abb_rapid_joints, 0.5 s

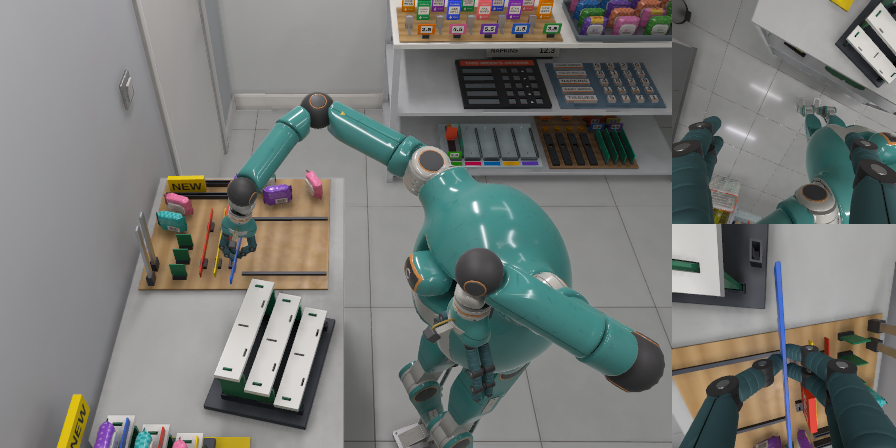R joints 97 79 -96 96 94 -70 65, 508 -373 173, 16 -8 -98, 87 -47 18, 0, tips 0 -8 145, 12 7 146, -12 7 146. L joints 169 90 -118 101 -45 115 -47, 279 323 523, 0 0 -100, 0 -100 0, 126, tips 0 75 145, 12 -74 147, -12 -74 147. Torso joints 485. Base. Camera 721 831 1543, -26 -63 -73, -92 40 -1
T_ROB_R: MoveAbsJ [97.2,79.1,-95.7,95.7,94.4,-70.0,64.6], vmax, fine, tool0;
T_ROB_R: g_MoveTo 0.0;
T_ROB_R: Set_thumb [0.0,-7.6,144.7];
T_ROB_R: Set_index [11.5,7.0,146.4];
T_ROB_R: Set_middle [-11.5,7.3,146.2];
T_ROB_L: MoveAbsJ [169.0,90.2,-118.3,100.8,-45.0,115.4,-47.5], vmax, fine, tool0;
T_ROB_L: g_MoveTo 126.1;
T_ROB_L: Set_thumb [0.0,75.1,145.4];
T_ROB_L: Set_index [11.5,-74.1,146.5];
T_ROB_L: Set_middle [-11.5,-74.1,146.5];
Set_torso [485.4];
Set_base [0.0,0.0,0.0];

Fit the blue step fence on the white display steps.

T_ROB_R: MoveAbsJ [104.6,63.4,-93.1,90.0,99.0,-78.4,78.8], vmax, fine, tool0;
T_ROB_R: Set_thumb [0.0,20.5,126.3];
T_ROB_R: Set_index [11.5,-15.7,133.7];
T_ROB_R: Set_middle [-11.5,-15.3,133.5];
T_ROB_L: MoveAbsJ [169.0,90.2,-118.3,100.9,-45.0,115.3,-47.5], vmax, fine, tool0;
